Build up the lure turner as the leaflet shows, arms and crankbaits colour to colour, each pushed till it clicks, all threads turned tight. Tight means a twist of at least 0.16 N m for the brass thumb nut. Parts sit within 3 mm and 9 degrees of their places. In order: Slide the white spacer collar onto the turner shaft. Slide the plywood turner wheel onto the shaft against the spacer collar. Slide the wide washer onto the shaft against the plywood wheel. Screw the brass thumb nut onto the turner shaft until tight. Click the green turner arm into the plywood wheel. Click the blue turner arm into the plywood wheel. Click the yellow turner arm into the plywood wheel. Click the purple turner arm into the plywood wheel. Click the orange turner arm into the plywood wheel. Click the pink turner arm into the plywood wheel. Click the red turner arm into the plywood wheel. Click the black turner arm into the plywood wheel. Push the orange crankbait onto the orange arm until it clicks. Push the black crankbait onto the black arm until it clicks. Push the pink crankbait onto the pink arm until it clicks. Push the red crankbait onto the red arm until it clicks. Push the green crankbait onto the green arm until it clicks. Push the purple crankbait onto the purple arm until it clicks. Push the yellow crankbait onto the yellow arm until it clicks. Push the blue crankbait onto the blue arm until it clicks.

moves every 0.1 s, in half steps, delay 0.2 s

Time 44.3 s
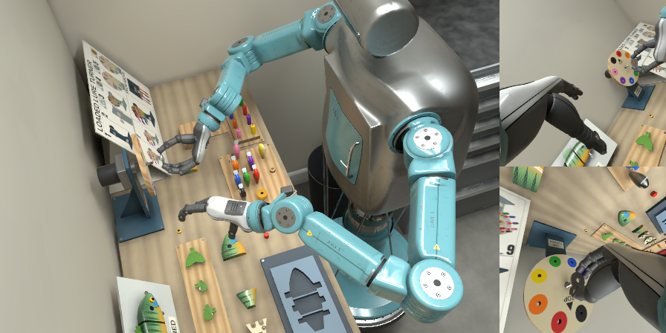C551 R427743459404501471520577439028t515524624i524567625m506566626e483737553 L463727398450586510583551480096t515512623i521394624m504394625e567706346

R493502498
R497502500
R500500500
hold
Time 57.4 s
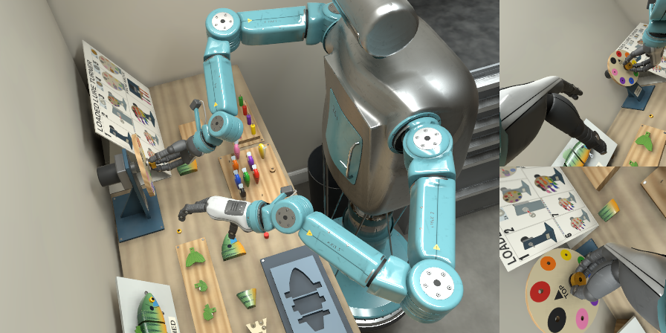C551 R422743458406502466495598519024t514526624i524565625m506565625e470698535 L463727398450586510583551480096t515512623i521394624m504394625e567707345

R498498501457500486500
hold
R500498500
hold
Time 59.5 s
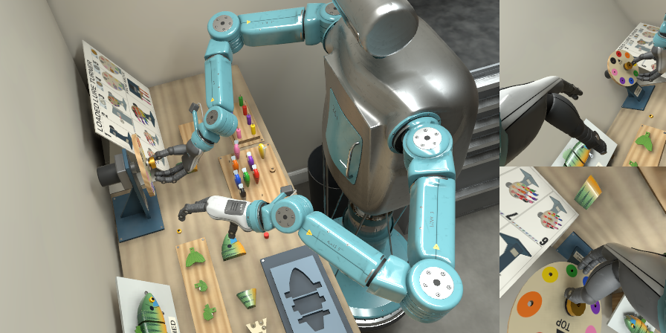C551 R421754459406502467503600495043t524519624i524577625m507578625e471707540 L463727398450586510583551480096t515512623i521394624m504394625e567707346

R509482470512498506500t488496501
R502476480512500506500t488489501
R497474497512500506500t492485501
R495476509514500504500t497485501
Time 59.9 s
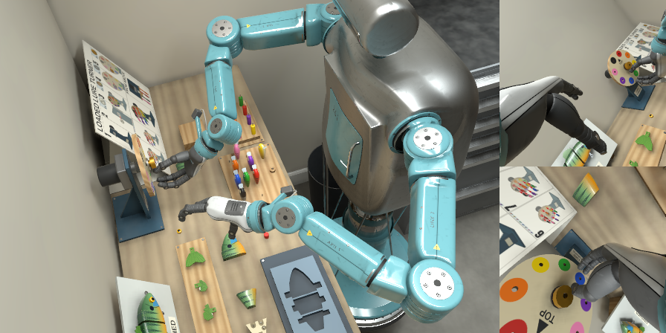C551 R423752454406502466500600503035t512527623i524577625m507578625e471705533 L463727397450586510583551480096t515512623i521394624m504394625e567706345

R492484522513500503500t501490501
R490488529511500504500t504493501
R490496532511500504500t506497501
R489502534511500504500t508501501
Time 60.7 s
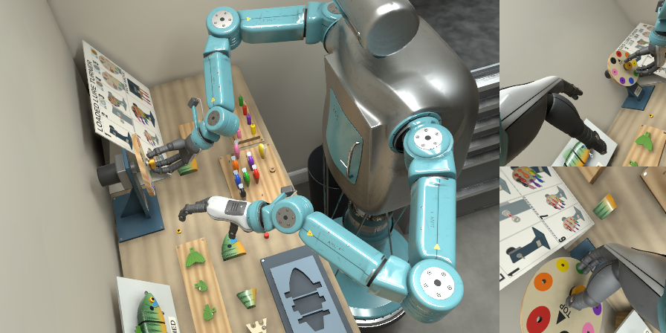C551 R420749463406502466495598520054t516509624i524577625m507578625e470700537 L463727398450586510583551480096t515512623i521394624m504394625e567706346

R504520486511500504500t500507500
R508518478511500504500t497507499
R510512471511500504500t493505499
R511506466513498503500
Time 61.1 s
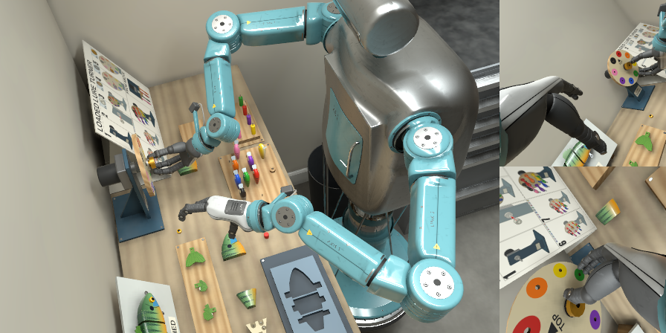C551 R420753463406502467492596528045t524518624i524577625m507578625e470702533 L463727398450586510583551480096t515512623i521394624m504394625e567706346

R511494466514498504500t488496501
R505482471512498506500t487490501
R499472486512500506500t490486502
R496470501511500504500t495485501
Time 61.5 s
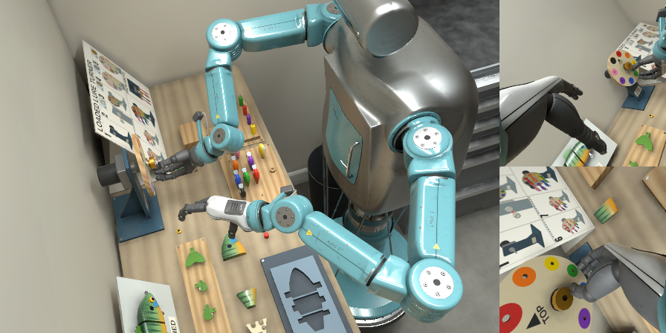C551 R422753457406502466489593536036t514527623i524577625m507578625e471702526 L463727398450586510583551480096t515512623i521394624m504394625e567706346

R494474515511500504500t500489501
R492478522511500504500t503493500
R490484529511500504500t506497500
R490490532511500504500t508500501
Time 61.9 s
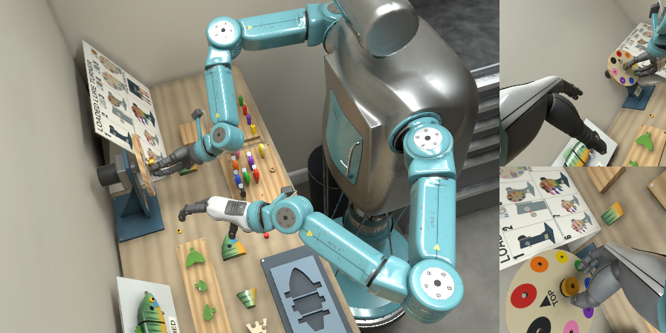C551 R421748459406502466486589543052t506510624i524577625m507578625e471699526 L463727398450586510583551480096t515512623i521394624m504394625e567706345

R490498532511500504500t509504501
R491508528511500504500t508508501
R495518517511500504500t505510500
R498522507511500504500t502509500
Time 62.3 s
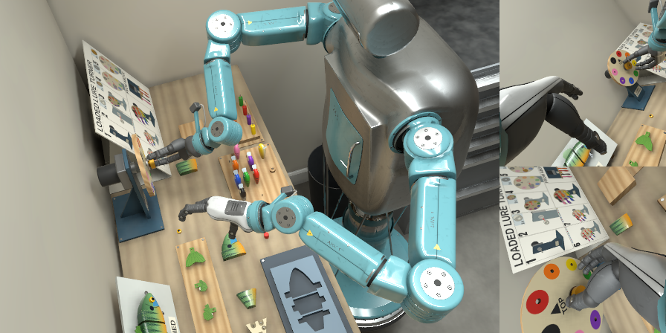C551 R419746465406502466483585550054t516508625i524577625m507578625e471697529 L463727398450586510583551480096t515512623i521394624m504394625e567706346

R501524494511500504500t500508500
R503522485511500504500t497506500
R507522477513500503500t494505499
R509516470513498503500t491502499
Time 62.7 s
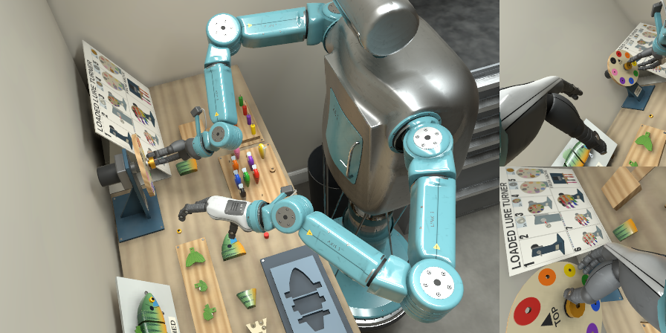C551 R419750465406501467481580556045t524518625i524577625m507578625e471699526 L463727398450586510583551480096t515512623i521394624m504394625e567706346

R511504466513498503500t489496500e506518469
R508490468512498506500t488491501e505514475
R504478479512500506500t491486501
R500472490511500504500t496484501
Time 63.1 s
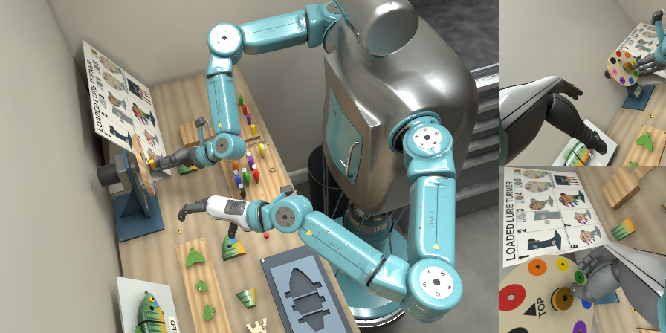C551 R421753460406502466479575563035t514528623i524577625m507578625e472703520 L463727398450586510583551480096t515512623i521394624m504394625e567706346

R497470503511500504500t500487501
R496470514511500504500t504490501
R493474523511500504500t506495501
R491478528511500504500t508499501
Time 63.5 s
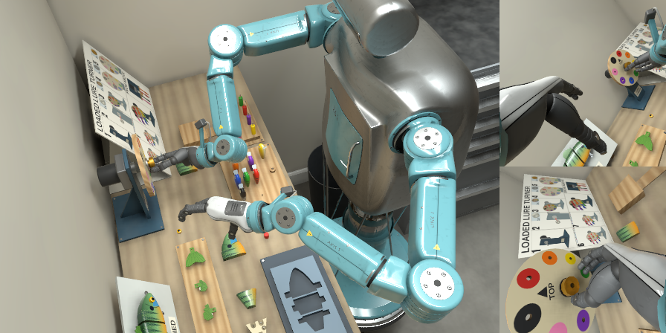C551 R420747460406502466476569569052t506511624i524577625m507578625e472700519 L463727398450586510583551480096t515512623i521394624m504394625e567706345

R490490529511500504500t509503501
R490498526508502504500t508507501
R495502517507500502500t505508500
R499502506503500500500t502509500
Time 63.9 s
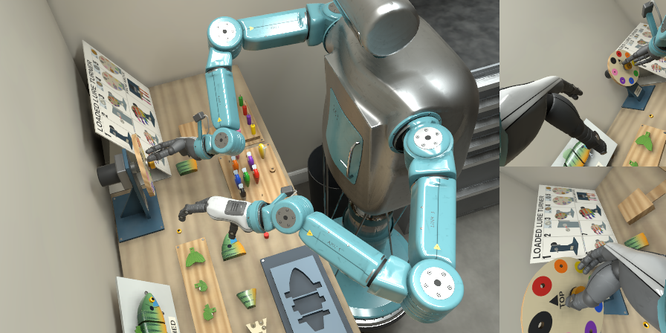C551 R419744465406502466475563574054t516508625i524577625m507578625e472697522 L463727398450586510583551480096t515512623i521394624m504394625e567706346

Rt500507500
Rt499505500
Rt498502500
R498506501t497501500
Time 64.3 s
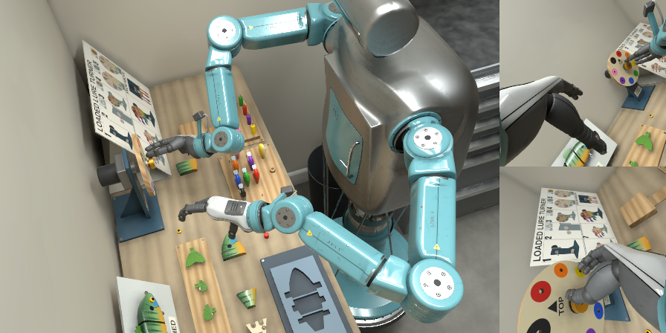C551 R418744466406502466474562574045t518517625i524577625m507578625e471697523 L463727398450586510583551480096t515512623i521394624m504394625e567706346

R498514504t496500499
R498524504
R501530494t495500499
R505534483t493501500e502536490
R507530474t490499500e503542485
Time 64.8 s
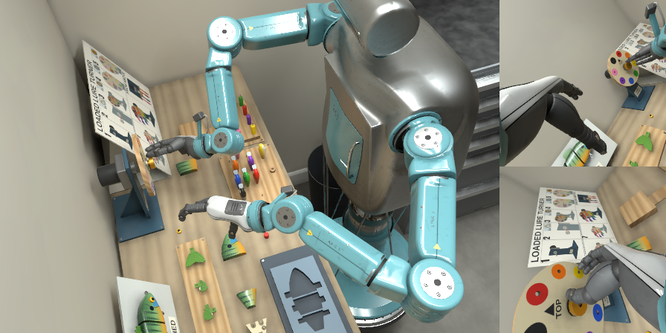C551 R418747467406501467475562574046t521516624i524577625m507578625e471699523 L463727398450586510583551480096t515512623i521394624m504394625e567706346

R509522467t487495500
R510506461t487490500
R508490468t491487501
R505480481t497487501
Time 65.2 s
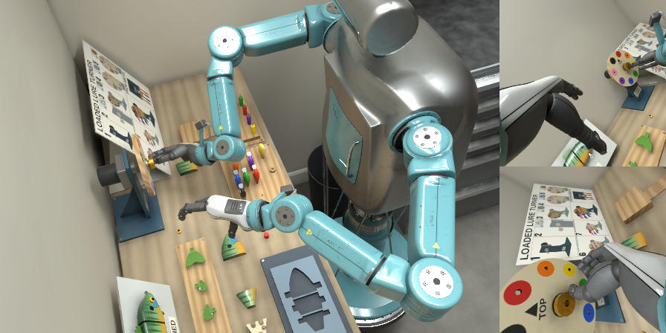C551 R419752464406502466475562574037t514525623i524577625m507578625e472705519 L463727398450586510583551480096t515512623i521394624m504394625e567707346

R500476497t502495501
R498472504t506501500
R496472514t507503500
R492474522t509505500
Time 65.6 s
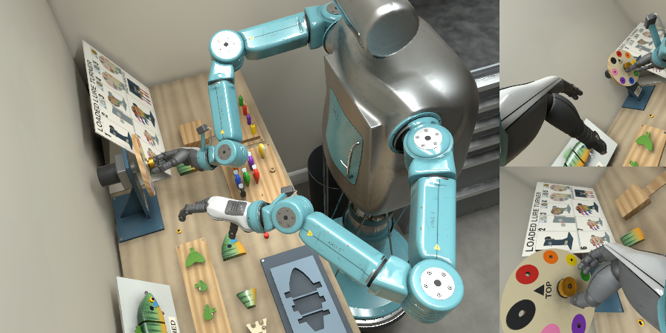C551 R420748460406502466474562574050t507512624i524577625m507578625e472703518 L463727398450586510583551480096t515512623i521394624m504394625e567707345

R490482529t510507501
R490496532t510510500
R490508529t506511500
R494518518t502510499
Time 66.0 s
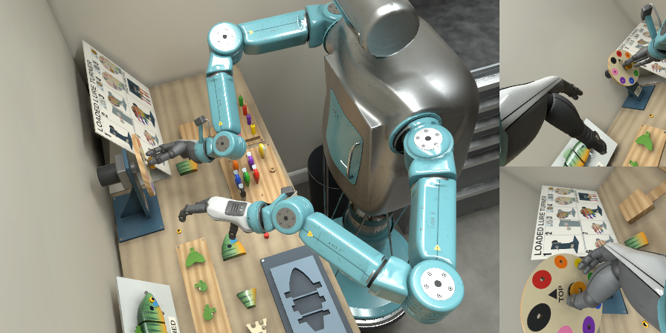C551 R419743463406502466474562574053t516510625i524577625m507578625e471700523 L463727398450586510583552480096t515512623i521394624m504394625e567707345

R497524505t499506500
R501528494t497500500
R504530486t495497500
R507528477t492495500
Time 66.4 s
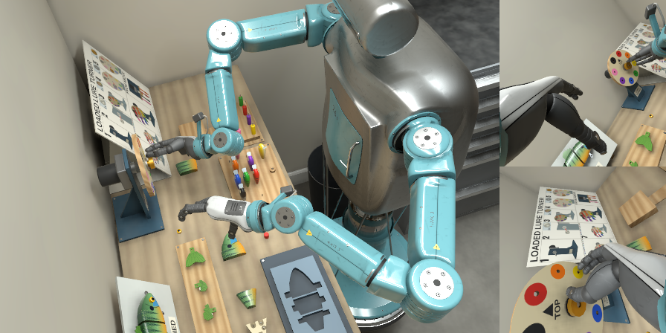C551 R418747467406502466475562574042t522521624i524577625m507578625e471702524 L463727398450586510583551480096t515512623i521394624m504394625e567707346

R510518468t490493501
R512506464t489489501
R508492468t490485501
R505478478t495483501
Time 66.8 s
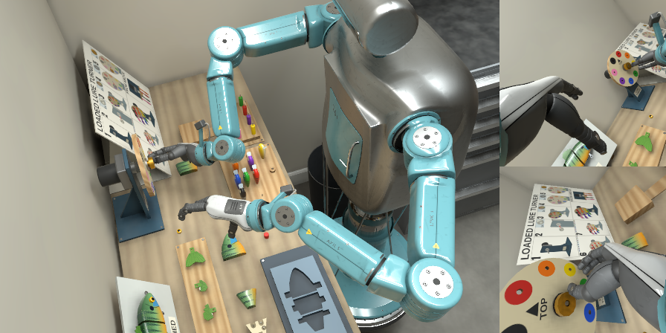C551 R419752464406502466475562574036t517527623i524577625m507578625e472705520 L463727398450586510583551480096t515512623i521394624m504394625e567707346

R501472492t500486500
R498470504t503492500
R496474514t504497500
R494478521t505501501
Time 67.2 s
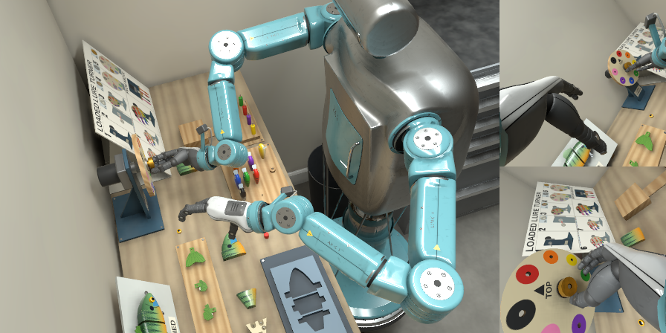C551 R420748460406502466474562574053t509509624i524577625m507578625e472703518 L463727398450586510583551480096t515512623i521394624m504394625e567707345

R492486525t505505501
R491496528t505508501
R493506523t504510500
R494518515t502510500
